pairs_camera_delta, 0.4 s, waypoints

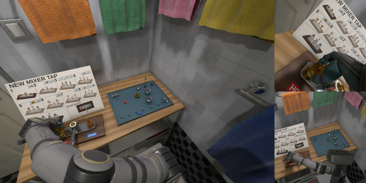R -411 204 582, -1 74 68, -35 -64 69, 31, tips 16 17 105, 20 62 105, 5 59 105. Base. Camera 624, 0 -72 -69

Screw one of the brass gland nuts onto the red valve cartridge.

position x=+0 y=+2 z=-1 rotation rx=+1.0 ry=+26.9 rz=+24.7 grip=-14 thumb thumb_x=+1 thumb_y=+24 thumb_z=-7 index index_x=-2 index_y=-14 index_z=-3 middle middle_x=+0 middle_y=-11 middle_z=-4 | base forward=+0 left=+0 turn_left=+0.0
